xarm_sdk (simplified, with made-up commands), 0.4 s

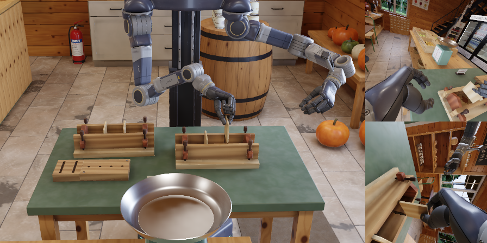R 474 135 154, 74 4 -67, 0 100 6, 0, tips 15 40 124, 16 56 125, 7 44 67, -10 41 59, -22 41 54. L 478 421 212, -1 -78 -62, -100 0 1, 31, tips 15 -24 125, 24 -69 125, 6 -70 125, -10 -40 66, -21 -40 59. Base. Camera 2015 -79 895, -90 3 -43, 3 100 0
right.set_servo_cartesian([473.7, 134.8, 153.6, 175.2, 47.8, 176.6])
right.set_gripper_position(0)
right.move_thumb(15.0, 39.5, 124.4)
right.move_index(16.0, 56.4, 125.4)
right.move_middle(6.6, 43.8, 66.8)
right.move_ring(-10.4, 41.3, 59.0)
right.move_little(-22.0, 41.2, 53.9)
left.set_servo_cartesian([478.5, 420.5, 211.5, 179.5, -51.7, -89.9])
left.set_gripper_position(272)
left.move_thumb(14.9, -23.9, 124.5)
left.move_index(23.5, -69.4, 125.1)
left.move_middle(6.5, -69.9, 125.1)
left.move_ring(-9.7, -39.9, 66.2)
left.move_little(-21.2, -39.6, 59.2)
base.move(0.0, 0.0, 0.0)

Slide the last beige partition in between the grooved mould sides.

right.set_servo_cartesian([473.8, 135.0, 142.9, 175.2, 47.8, 176.6])
right.set_gripper_position(5)
right.move_thumb(15.1, 46.4, 122.6)
right.move_index(16.9, 50.1, 123.4)
right.move_middle(6.6, 43.6, 67.1)
right.move_ring(-10.6, 41.5, 58.9)
right.move_little(-21.4, 40.7, 54.2)
left.set_servo_cartesian([478.5, 420.7, 211.4, 179.4, -51.7, -89.8])
left.set_gripper_position(273)
left.move_thumb(15.0, -24.0, 124.5)
left.move_index(23.1, -69.9, 125.1)
left.move_middle(7.2, -70.5, 125.0)
left.move_ring(-9.8, -39.9, 66.0)
left.move_little(-21.0, -39.6, 59.1)
base.move(-0.3, -0.2, 0.0)
